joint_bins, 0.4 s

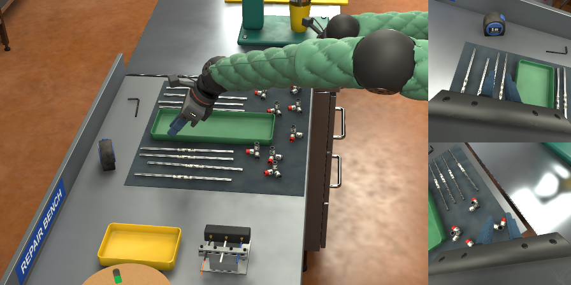R joints 76 -7 -76 60 -137 66 46, 971 348 948, 58 25 -77, 39 -92 0, 27. L joints -57 128 23 71 -95 41 70, 932 802 973, 43 43 -79, 71 -70 0, 21. Torso joints 653. Camera -308 1536 1990, 66 -46 -60, -60 -80 -5

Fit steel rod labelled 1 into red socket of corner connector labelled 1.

134 115 118 112 113 151 184 63 128 128 128 128 128 128 128 48 128
